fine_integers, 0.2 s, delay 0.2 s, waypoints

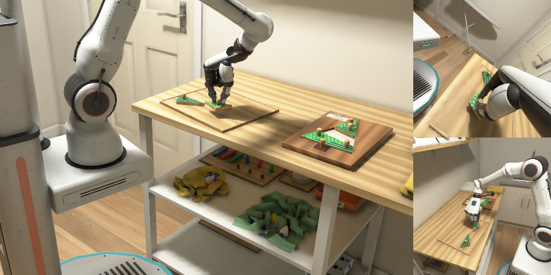R 530 30 73, 0 -1 -100, -18 98 -1, 0, tips 22 50 176, 23 81 178, 9 62 94, -14 58 83, -30 58 75. Camera -398 -1090 639, 55 71 -44, 79 -61 1
52953,3043,7293,2883,-31254,188,38,2154,4966,17644,2256,8115,17849,932,6153,9404,-1394,5811,8311,-3038,5797,7505

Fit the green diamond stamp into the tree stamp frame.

52943,3069,9853,2844,-31191,138,0,2239,5859,17410,2452,7162,17542,936,6256,8974,-1445,5972,8035,-3032,5884,7253
